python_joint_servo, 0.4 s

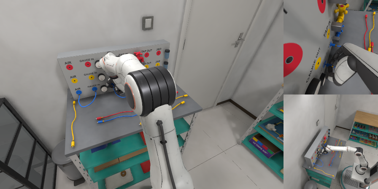R joints -2 24 86 -30 57 104, 784 8 45, 50 42 -75, -3 -86 -50, 0, tips 26 50 154, 26 79 156, 9 64 89, -15 61 80, -31 60 73. Torso joints 357. Base. Head -23 38. Camera 21 122 586, 72 -31 -62, -40 -92 0
arm.servo_j([-0.037, 0.420, 1.497, -0.531, 0.988, 1.808])
arm.gripper.move(0.000)
arm.move_thumb(0.026, 0.050, 0.154)
arm.move_index(0.026, 0.079, 0.156)
arm.move_middle(0.009, 0.064, 0.089)
arm.move_ring(-0.015, 0.061, 0.080)
arm.move_little(-0.031, 0.060, 0.073)
torso.move(0.357)
base.move(0.000, 0.000, 0.000)
head.move(-0.409, 0.672)

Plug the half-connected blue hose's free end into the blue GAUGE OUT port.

arm.servo_j([-0.041, 0.441, 1.465, -0.547, 1.017, 1.827])
arm.move_thumb(0.028, 0.067, 0.147)
arm.move_index(0.029, 0.064, 0.148)
arm.move_ring(-0.014, 0.061, 0.080)
